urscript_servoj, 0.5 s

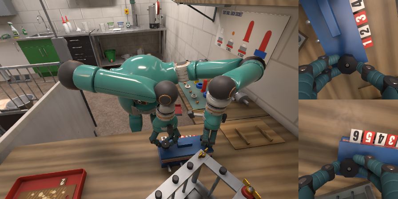R joints 148 39 -98 87 -58 80 152, 482 34 98, 0 0 -100, -19 98 0, 23, tips 0 -21 145, 12 16 145, -12 23 146. L joints 128 75 -78 107 -71 95 -143, 488 200 98, 0 0 -100, -92 40 0, 24, tips 0 20 145, 12 -23 147, -12 -18 146. Torso joints 355. Base. Camera 797 -46 552, -80 8 -60, 13 99 -5
servoj([2.5884, 0.6782, -1.7141, 1.5249, -1.0051, 1.3988, 2.6557]) # right
rq_move(208) # right
set_thumb([0.000, -0.021, 0.145]) # right
set_index([0.012, 0.016, 0.145]) # right
set_middle([-0.012, 0.023, 0.146]) # right
servoj([2.2347, 1.3172, -1.3622, 1.8638, -1.2354, 1.6559, -2.4974]) # left
rq_move(207) # left
set_thumb([0.000, 0.020, 0.145]) # left
set_index([0.012, -0.023, 0.147]) # left
set_middle([-0.012, -0.018, 0.146]) # left
set_torso([0.355])
set_base([0.000, 0.000, 0.0000])

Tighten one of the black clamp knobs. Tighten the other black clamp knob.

servoj([2.5873, 0.6762, -1.7154, 1.5171, -1.0037, 1.4002, 2.6591]) # right
rq_move(192) # right
set_thumb([0.000, -0.025, 0.145]) # right
set_index([0.012, 0.021, 0.146]) # right
set_middle([-0.012, 0.027, 0.147]) # right
servoj([2.2350, 1.3155, -1.3621, 1.8623, -1.2357, 1.6576, -2.5044]) # left
rq_move(191) # left
set_thumb([0.000, 0.025, 0.145]) # left
set_index([0.012, -0.027, 0.147]) # left
set_middle([-0.012, -0.023, 0.146]) # left
set_base([0.000, 0.000, -0.0001])
